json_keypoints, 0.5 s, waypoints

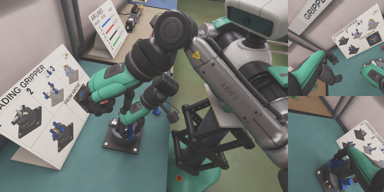R 461 235 136, 0 0 -100, 94 33 0, 20, tips 16 29 124, 24 65 125, 6 64 125, -10 43 56, -22 41 51. L 509 308 348, 0 2 -100, -100 0 0, 41, tips 15 -19 124, 24 -75 125, 7 -75 126, -10 -40 66, -21 -39 60. Base. Camera 461 548 634, -7 -71 -70, -99 0 10
{"right": {"points": [460.7, 234.9, 256.3, 441.7, 228.0, 136.3, 479.7, 241.3, 136.2], "thumb": [15.6, 29.1, 124.1], "index": [24.1, 64.6, 125.2], "middle": [6.1, 64.1, 125.3], "ring": [-10.1, 43.1, 55.9], "little": [-21.8, 41.5, 50.6]}, "left": {"points": [509.0, 306.3, 467.7, 478.5, 308.6, 347.6, 539.9, 308.3, 347.7], "thumb": [15.3, -18.7, 124.3], "index": [23.7, -74.9, 125.4], "middle": [6.6, -75.3, 125.8], "ring": [-9.8, -40.1, 66.0], "little": [-21.2, -38.9, 59.6]}, "base": [0.0, 0.0, 0.000]}

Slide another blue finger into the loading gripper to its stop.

{"right": {"points": [464.4, 231.6, 221.3, 452.8, 228.1, 101.3, 476.9, 236.9, 101.4], "thumb": [17.4, 53.2, 115.2], "index": [22.4, 52.1, 121.4], "middle": [5.4, 50.5, 119.4], "ring": [-10.2, 43.4, 55.7], "little": [-21.4, 41.5, 50.6]}, "left": {"points": [508.9, 305.5, 468.2, 478.5, 307.8, 348.2, 539.7, 307.6, 348.3], "thumb": [15.3, -18.9, 124.3], "index": [23.7, -75.2, 125.4], "middle": [6.6, -75.6, 125.7], "ring": [-9.9, -40.4, 65.7], "little": [-21.4, -39.3, 59.3]}, "base": [-0.1, 0.0, 0.000]}
